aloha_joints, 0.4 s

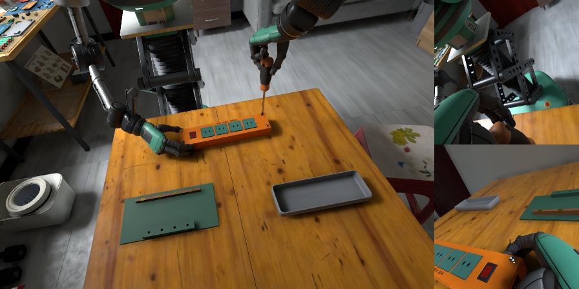R joints 15 13 -27 86 69 -42 4, 467 48 704, -20 81 -55, 97 24 0, 68, tips 15 6 124, 24 90 125, 6 88 125, -10 43 56, -22 42 51. L joints 112 58 -116 82 130 -102 -131, 432 316 895, -4 -5 -100, 88 47 -6, 24, tips 14 -27 124, 23 -65 125, 6 -67 126, -10 -43 56, -21 -38 54. Torso joints 217. Base. Camera 961 143 1237, -64 0 -77, 13 99 -10
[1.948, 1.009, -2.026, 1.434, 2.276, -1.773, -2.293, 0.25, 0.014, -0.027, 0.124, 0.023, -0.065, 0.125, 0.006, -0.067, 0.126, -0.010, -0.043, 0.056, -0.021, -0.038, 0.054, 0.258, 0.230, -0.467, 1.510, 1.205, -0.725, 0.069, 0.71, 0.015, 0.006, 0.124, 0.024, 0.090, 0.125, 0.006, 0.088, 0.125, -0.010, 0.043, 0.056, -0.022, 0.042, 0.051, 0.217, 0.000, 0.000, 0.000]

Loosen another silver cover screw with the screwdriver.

[2.009, 1.334, -2.042, 1.676, 2.333, -1.336, -1.650, 0.10, 0.017, -0.054, 0.115, 0.022, -0.054, 0.121, 0.006, -0.052, 0.120, -0.011, -0.043, 0.055, -0.020, -0.038, 0.054, 0.260, 0.230, -0.467, 1.508, 1.206, -0.727, 0.069, 0.56, 0.018, 0.036, 0.121, 0.023, 0.074, 0.125, 0.006, 0.072, 0.122, -0.010, 0.042, 0.056, -0.021, 0.041, 0.051, 0.218, 0.000, 0.000, 0.000]
